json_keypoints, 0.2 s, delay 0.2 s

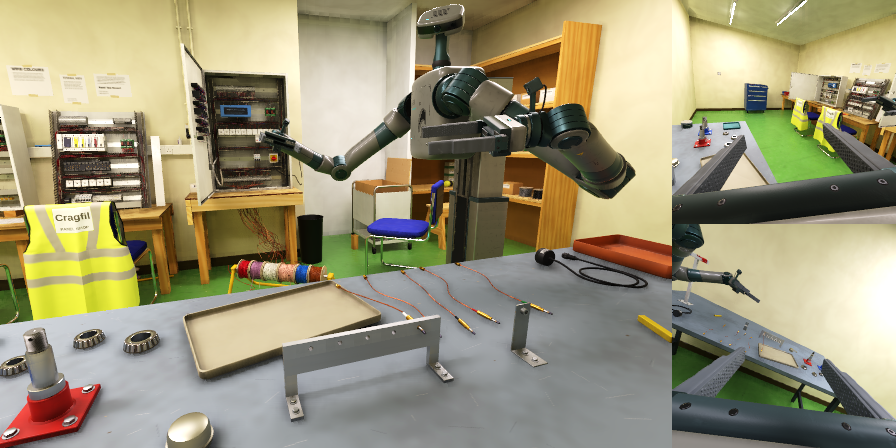R 635 -72 336, -12 99 -10, 94 15 32, 128. L 298 547 338, 96 -28 -7, -25 -94 25, 128. Camera 582 1255 327, -11 -97 -23, -99 11 -2
{"right": {"points": [649.5, -190.4, 348.3, 565.9, -82.7, 312.2, 704.5, -61.1, 359.6]}, "left": {"points": [182.7, 579.8, 346.1, 279.1, 477.3, 355.9, 316.3, 615.7, 319.1]}}

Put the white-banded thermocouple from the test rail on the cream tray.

{"right": {"points": [650.0, -190.2, 390.4, 566.4, -82.5, 354.5, 704.9, -60.9, 402.0]}, "left": {"points": [182.6, 579.7, 389.1, 278.9, 477.3, 399.0, 316.2, 615.8, 362.3]}}
